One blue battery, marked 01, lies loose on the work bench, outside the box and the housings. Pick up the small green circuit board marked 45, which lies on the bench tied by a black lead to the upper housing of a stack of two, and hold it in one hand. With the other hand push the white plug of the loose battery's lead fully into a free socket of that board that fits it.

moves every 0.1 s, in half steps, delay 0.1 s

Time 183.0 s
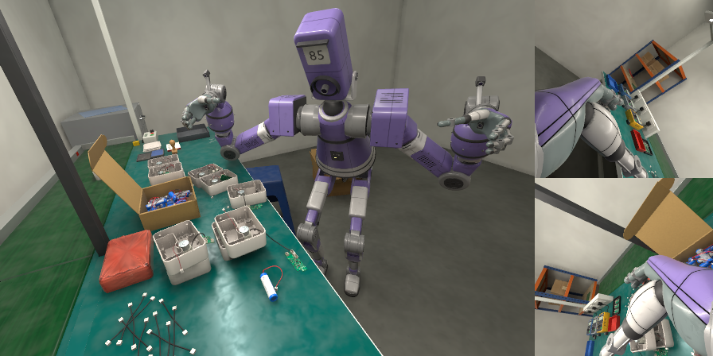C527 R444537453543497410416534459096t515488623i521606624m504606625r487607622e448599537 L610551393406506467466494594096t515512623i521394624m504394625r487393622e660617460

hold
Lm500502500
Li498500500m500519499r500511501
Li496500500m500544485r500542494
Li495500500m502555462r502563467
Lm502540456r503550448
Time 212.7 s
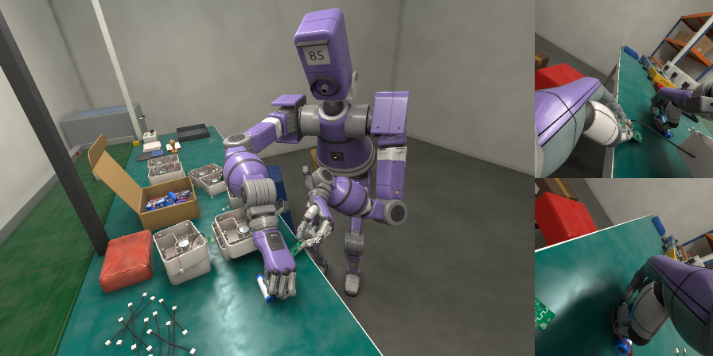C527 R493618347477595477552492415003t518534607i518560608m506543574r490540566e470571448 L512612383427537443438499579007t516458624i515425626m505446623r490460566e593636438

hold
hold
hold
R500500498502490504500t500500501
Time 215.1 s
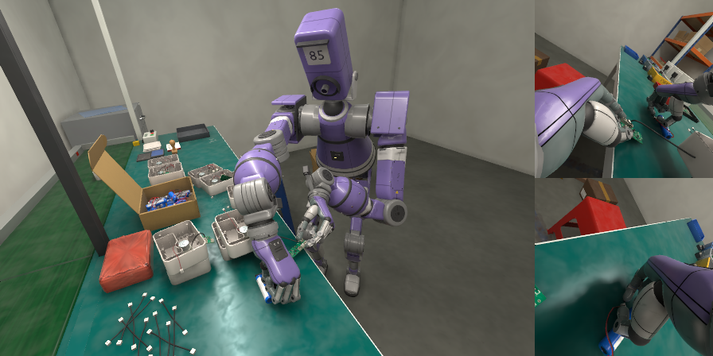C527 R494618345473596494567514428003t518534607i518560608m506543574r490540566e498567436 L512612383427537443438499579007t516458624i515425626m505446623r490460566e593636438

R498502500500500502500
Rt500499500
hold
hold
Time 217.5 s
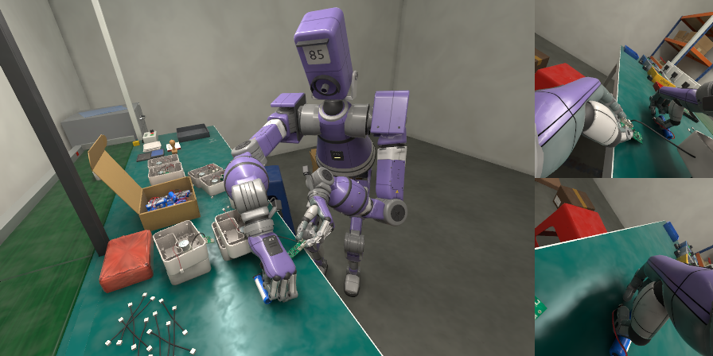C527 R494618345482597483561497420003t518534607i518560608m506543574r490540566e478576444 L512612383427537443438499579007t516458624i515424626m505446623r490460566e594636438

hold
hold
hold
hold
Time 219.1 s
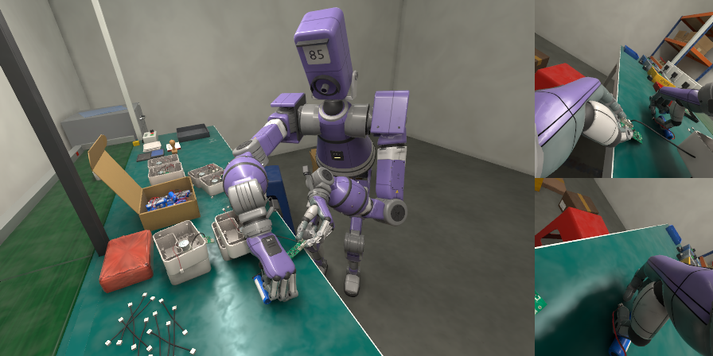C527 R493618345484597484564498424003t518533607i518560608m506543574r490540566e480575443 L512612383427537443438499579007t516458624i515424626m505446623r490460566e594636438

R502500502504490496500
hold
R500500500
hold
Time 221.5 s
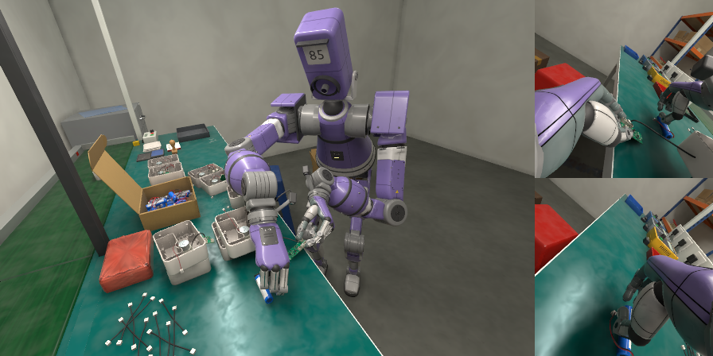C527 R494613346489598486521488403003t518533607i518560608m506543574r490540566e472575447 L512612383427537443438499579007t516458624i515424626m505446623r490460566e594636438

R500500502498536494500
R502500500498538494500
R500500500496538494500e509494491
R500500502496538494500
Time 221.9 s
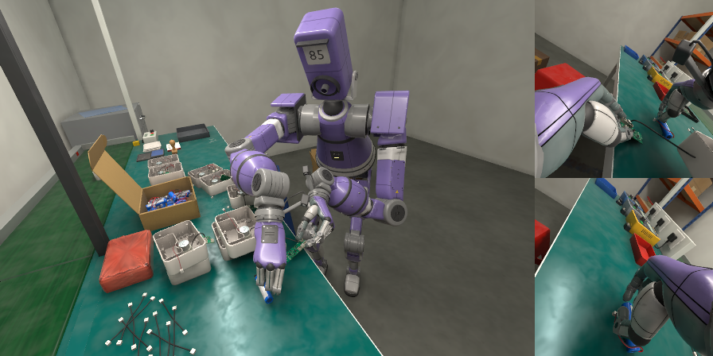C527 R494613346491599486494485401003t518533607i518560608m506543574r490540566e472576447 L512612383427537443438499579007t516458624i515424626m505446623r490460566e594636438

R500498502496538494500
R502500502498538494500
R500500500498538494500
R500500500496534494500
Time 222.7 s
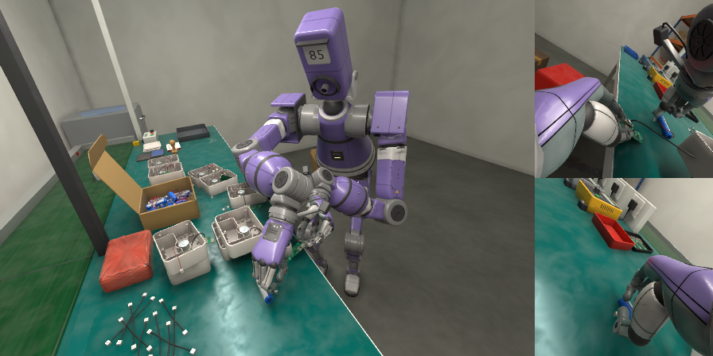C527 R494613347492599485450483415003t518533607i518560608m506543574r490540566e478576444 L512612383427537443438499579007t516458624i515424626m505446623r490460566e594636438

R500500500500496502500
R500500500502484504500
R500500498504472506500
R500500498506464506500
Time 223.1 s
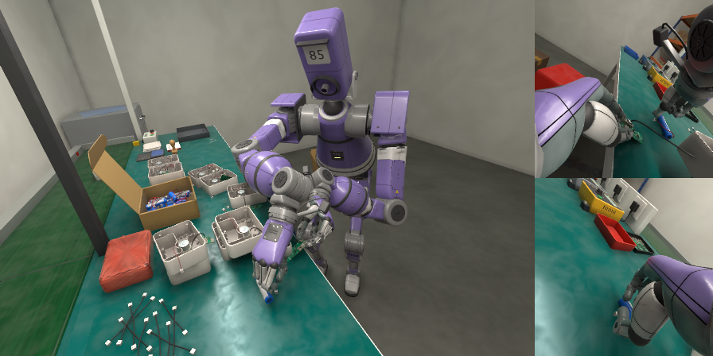C527 R494613347491599486455483412003t518533607i518560608m506543574r490540566e477576444 L512612383427537443438499579007t516458624i515424626m505446623r490460566e594636438

R500500500506462506500
R498500500506462506500e483492509
R500500500506462506500
R500500498506462506500
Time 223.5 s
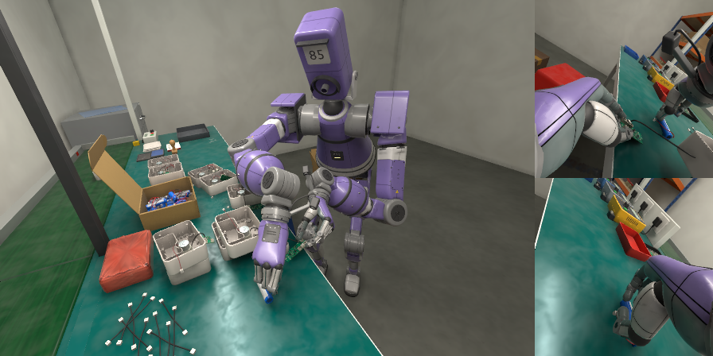C527 R494613347490599488480486403003t518533607i518560608m506543574r490540566e474575446 L512612383427537443438499579007t516458624i515424626m505446623r490460566e594636438

R500500500506464506500
R500500500504464506500
R500500500504462506500
R500502500506462506500
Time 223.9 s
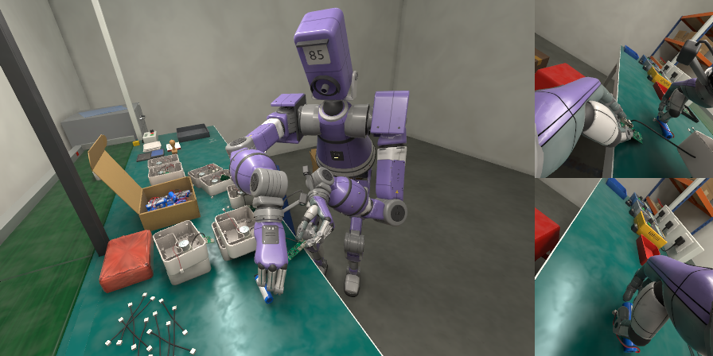C527 R494613347489599489508490401003t518533607i518560608m506543574r490540566e473574447 L512612383427537443438499579007t516458624i515424626m505446623r490460566e594636438

R500502498506464506500
R500500498506462506500
R500500500506462506500
R500500500506462506500
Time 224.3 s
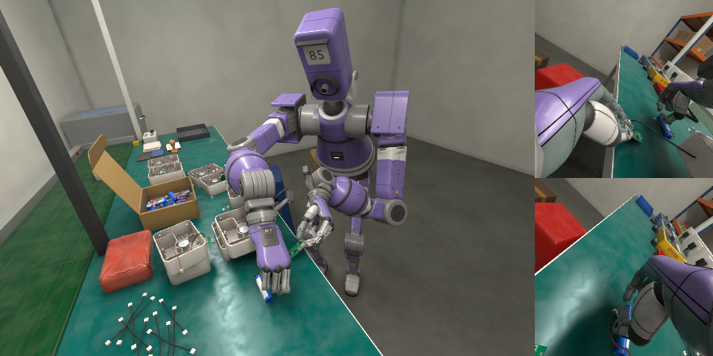C527 R494613346487599490535495406003t518533607i518560608m506543574r490540566e475574445 L512612383427537443438499579007t516458624i515424626m505446623r490460566e594636438

R500500500507462508500
R500502500507464508500
R500506500506466506500
R500512500504478504500
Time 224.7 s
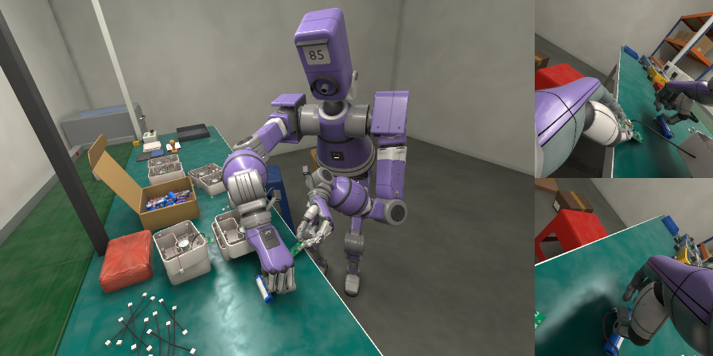C527 R494613347485599491559501419003t518533607i518560608m506543574r490540566e481572442 L512612383427537443438499579007t516458624i515424626m505446623r490460566e594636438

R502516500502490502500
R500516500
R500510500
R500508500
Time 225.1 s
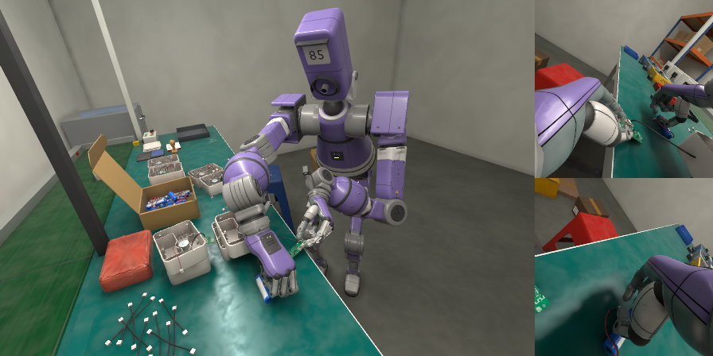C527 R494616347485599492567504426003t518533607i518560608m506543574r490540566e487571440 L512612383427537443438499579007t516458624i515424626m505446623r490460566e594636438

R498508500
R498508500
R500506500
R500504500
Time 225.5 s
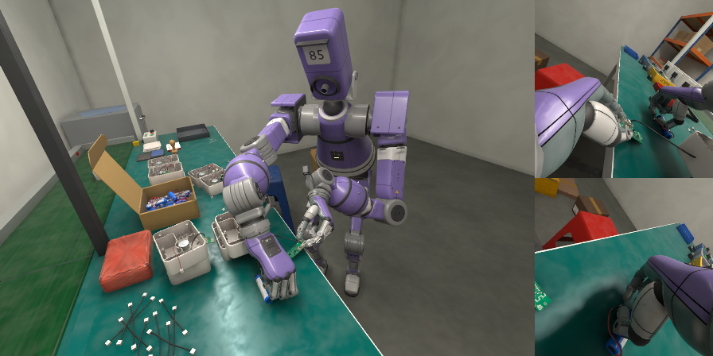C527 R494618347485599492567504426003t518533607i518560608m506543574r490540566e486572440 L512612383427537443438499579007t516458624i515424626m505446623r490460566e594636438

hold
hold
R500504498502500504500
R500504498505500508500
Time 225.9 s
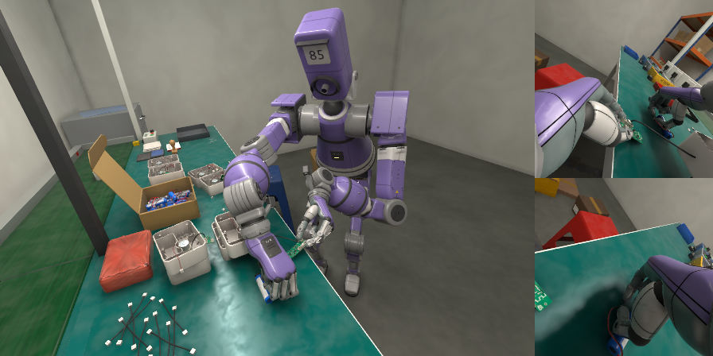C527 R494618347485598492567504426003t518533607i518560608m506543574r490540566e486572440 L512612383427537443438499579007t516458624i515424626m505446623r490460566e594636438

R500502500503500508500t499500500
hold
hold
hold
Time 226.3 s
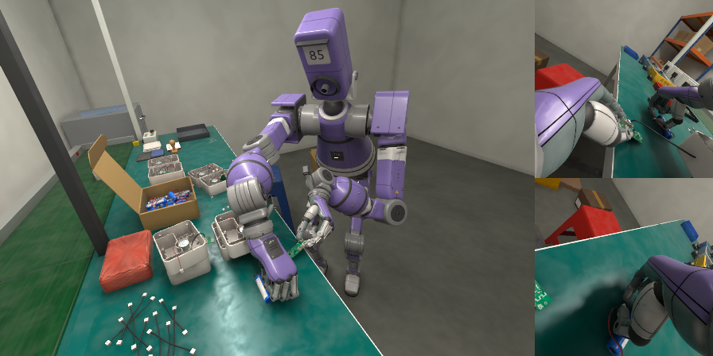C527 R493618347480598493566508426003t517533606i518560608m506543574r490540566e488571439 L512612383427537443438499579007t516458624i515424626m505446623r490460566e594636438

hold
hold
hold
Ri500499500
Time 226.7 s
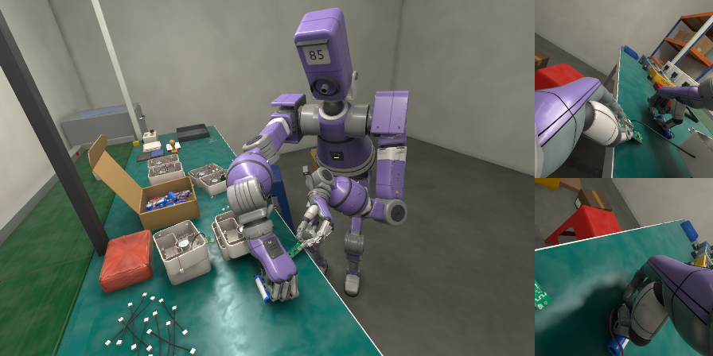C527 R494618347480598493566508426003t517533606i518560608m506543574r490540566e488571439 L512612383427537443438499579007t516458624i515424626m505446623r490460566e594636438

Rt500505500i500495500
hold
Ri501495500
Ri500500499
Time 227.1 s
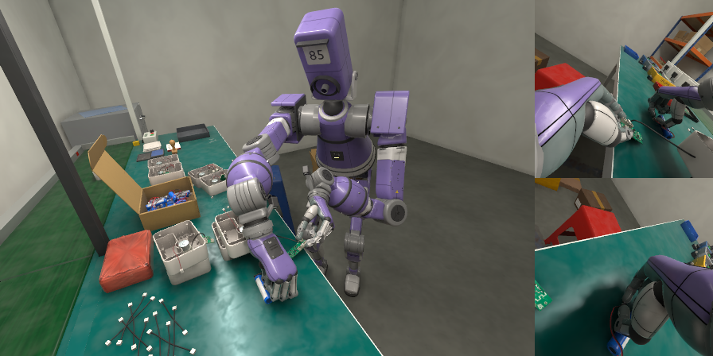C527 R494618347480598493566508426000t517537607i518557608m506543574r490540566e488571439 L512612383427537443438499579007t516458624i515424626m505446623r490460566e594636438

hold
Rt500498499i500498499
Rt501499499i501496499m500500498r500500498
Rm500500497r500500497
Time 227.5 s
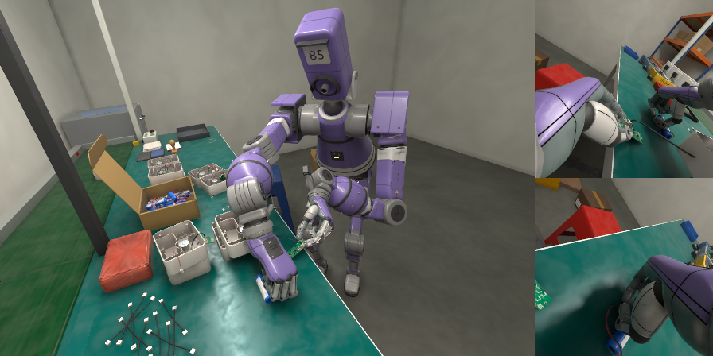C527 R494618347480598493566508426000t517538606i519556607m506543574r490540566e488571439 L512612383427537443438499579007t516458624i515424626m505446623r490460566e594636438

Ri500497499m500500497r500500497
Rm500500497r500500497
Rt500502499r500501498
Rm500500498r500501498
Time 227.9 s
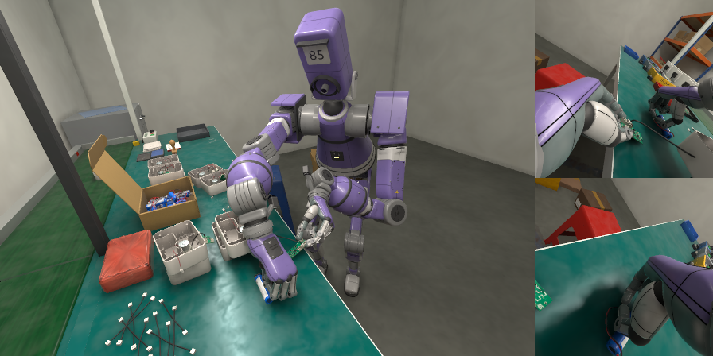C527 R494618347480598493566508426000t518536606i519553607m506543570r490540563e488571439 L512612383427537443438499579007t516458624i515424626m505446623r490460566e594636438

hold
hold
R500484500
R500466500
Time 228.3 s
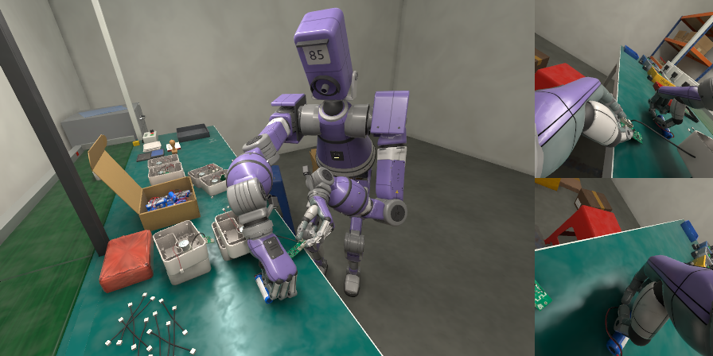C527 R494618347480598493566508426000t518536606i519553607m506543569r490541561e488571439 L512612383427537443438499579007t516458624i515424626m505446623r490460566e594636438

R500456500
R500456500 L500498498498502500500
R502460504 L495492488496510502500
R505462512502500498500 L493486478492518505500
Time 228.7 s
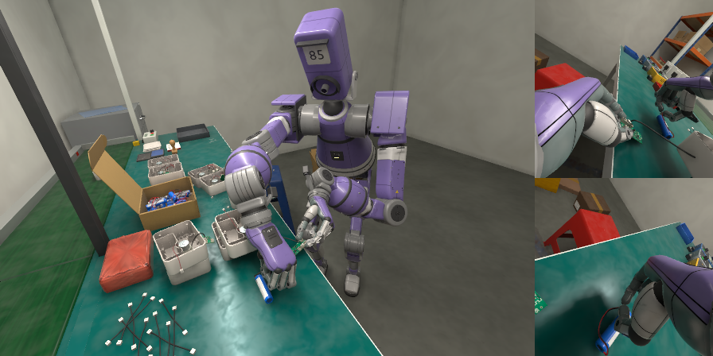C527 R493610347480598493566508426000t518536606i519553607m506543569r490541561e489567439 L512612383426537443439499579007t516458624i515424626m505446623r490460566e594636438

R507472522504496496500e467490514 L490486475490522505500
R514484531504494496500 L490490475490524507500
R514492537504494496500 L488494473490524507500
R515494539506494496500t500501500i500499500 L488498473490524507500e542484473
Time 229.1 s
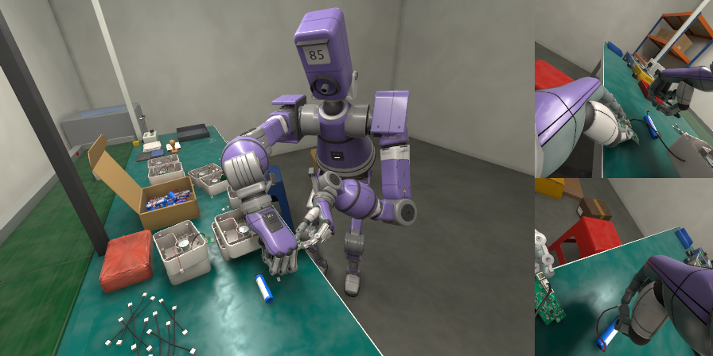C527 R495604351482598494568508427000t518537606i519552607m506543568r490541561e482565441 L510609378417531453451502587007t516457624i515424626m505446623r490460566e600634434

R515494539506494496500 L490500473488524507500e542480473
R517494539506494496500i500499500 L490500473488524507500
R517494539504494494500t500501500 L488500473490524507500
R516498537506494494500i500498500 L488502473490524505500
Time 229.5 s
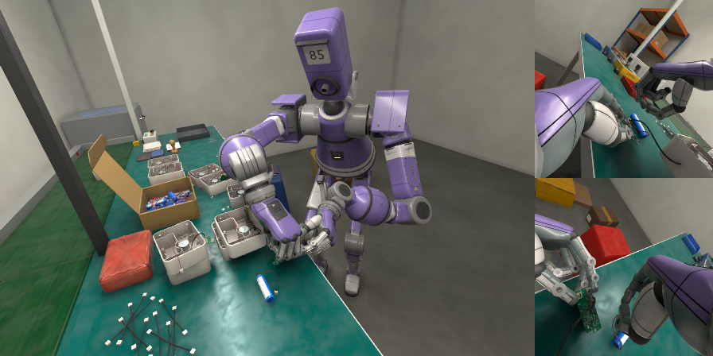C527 R499603359485599497571509430000t518538606i519552607m506543568r490541561e473568446 L507608373409523466466508594007t516457624i515424626m505446623r490460566e609630428

R514510527506494496500 L488502471490524505500
R511520513t500501500 L490502473490522507500
R506518506t500502499 L495502482494514504500
Ri500498499 L498500494
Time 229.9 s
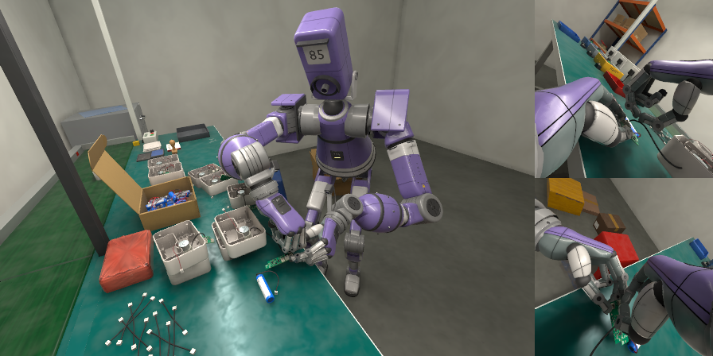C527 R502604365488599499574508433000t518538606i519551607m506543568r490541561e470570449 L504608367404518480482513598007t516457624i515424626m505446623r490460566e613627424

hold
hold
R500480498
R497464492498502500500t500501500i500500499
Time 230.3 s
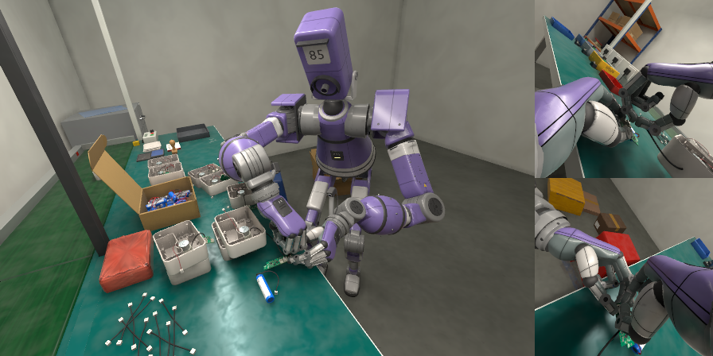C527 R502605365488599499574508433000t518539606i519551607m506543568r490541561e469571449 L504608367403517482485514598007t516457624i515424626m505446623r490460566e614626424

R491472479494510500500t500498500i499505500m500500502r500499503
R484492465492518501500t500496501i499509501m500501504r500499505
R479504457488520501500t500495501i499508501
R479506457488522501500m500500502
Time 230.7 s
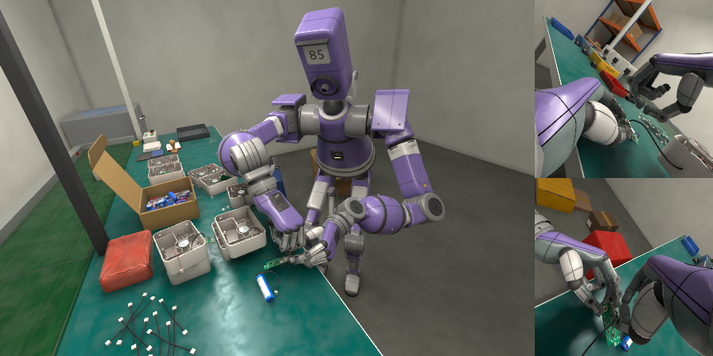C527 R500601361488599497569506428000t518537606i519555607m507543570r490540563e471568447 L504608367403517482484514598007t516457624i515424626m505446623r490460566e614626424

R479506457486522501500m500500502r500500501
R481508457486522501500
R481518461488520501500m500500502
R486526467492516501500
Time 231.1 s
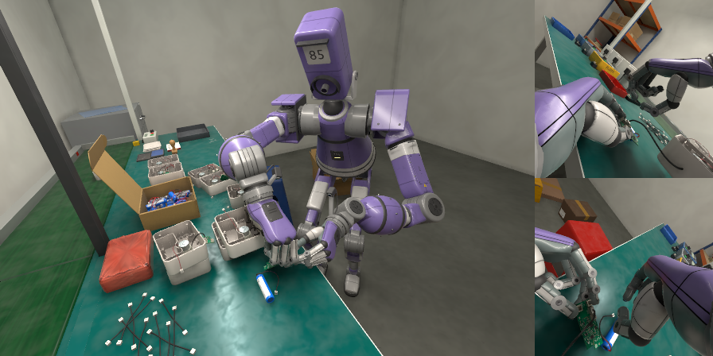C527 R496602352486599490557499418003t518534607i518560608m507544573r490540566e474569446 L504608367403517482484514598007t516457624i515424626m505446623r490460566e614626424

R490536477494508500500
R495544488
R498550494
R500546498
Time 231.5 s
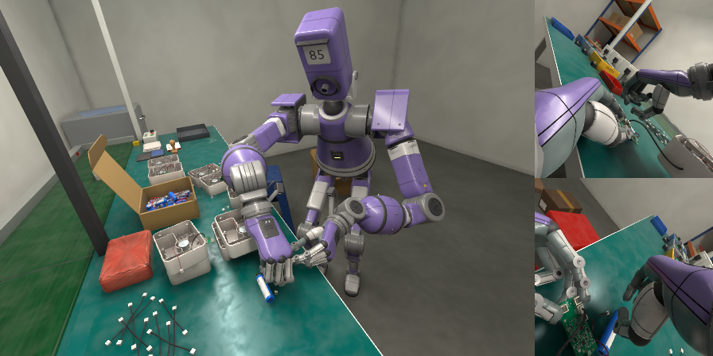C527 R494609346486598487551496414004t518533607i518560608m507544574r490540566e476572445 L504608367403517482484514598007t516457624i515424626m505446623r490460566e614626424

R500530500
hold
R500502500
hold
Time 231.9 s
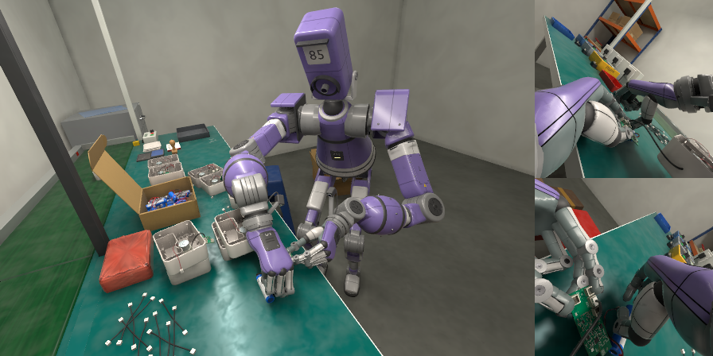C527 R493615346486598486551496414004t518533607i518560608m507544574r490540566e477576445 L504608367403517482484514598007t516457624i515424626m505446623r490460566e614626424

hold
R500506500
R500510500e498498500
R500512500
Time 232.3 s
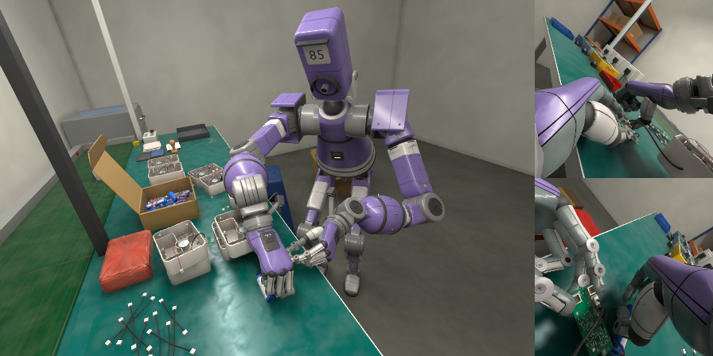C527 R494616346486598486551496414004t518533607i518560608m507544574r490540566e477576445 L504608367403517482484514598007t516457624i515424626m505446623r490460566e614626424

R498508498
R500508500
R500504500
hold
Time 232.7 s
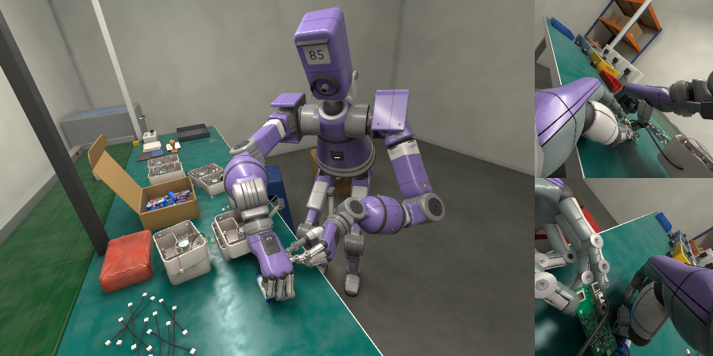C527 R494618346486598486551496414004t518533607i518560608m507544574r490540566e477576445 L504608367403517482484514598007t516457624i515424626m505446623r490460566e614626424

hold
hold
R498504500
Rt500500499
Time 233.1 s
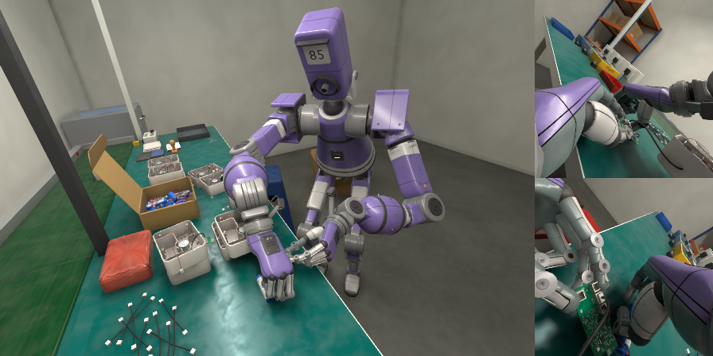C527 R493618346485598487551496414003t518533607i518560608m507544574r490540566e477576445 L504608367403517482484514598007t516457624i515424626m505446623r490460566e614626424

hold
hold
Rt499500500
Ri500499500
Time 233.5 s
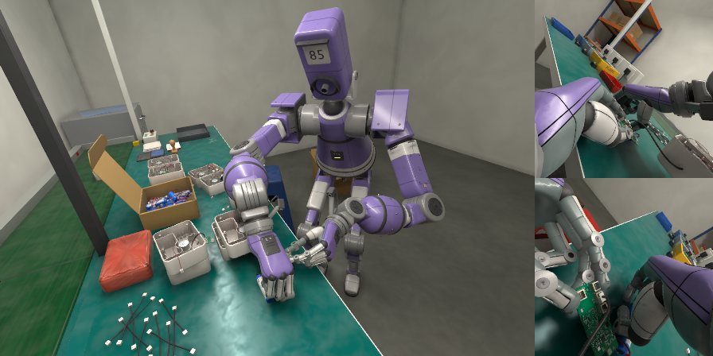C527 R493618346485598487551496414003t518534606i518560608m507544574r490540566e477576445 L504608367403517482484514598007t516457624i515424626m505446623r490460566e614626424

R498502498502502502500t499504501i500495500
R500502498504504504500
R502500500504502502500i501495500
Rt500502500i500499500
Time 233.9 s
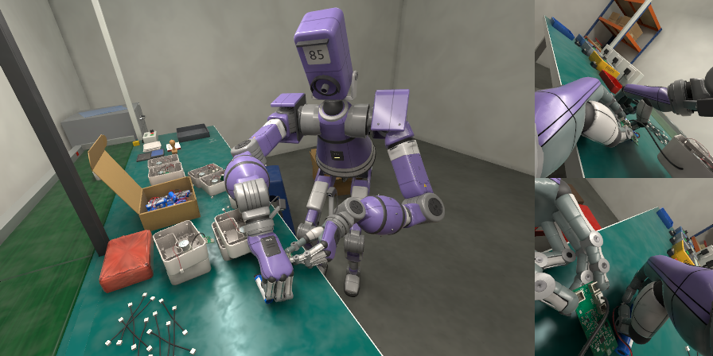C527 R493618346484598489550498413000t517537607i518556608m507544574r490540566e478576444 L504608367403517482484514598007t516457624i515424626m505446623r490460566e614626424

R498500500t500502500
hold
Rt500504500
Rt500505500
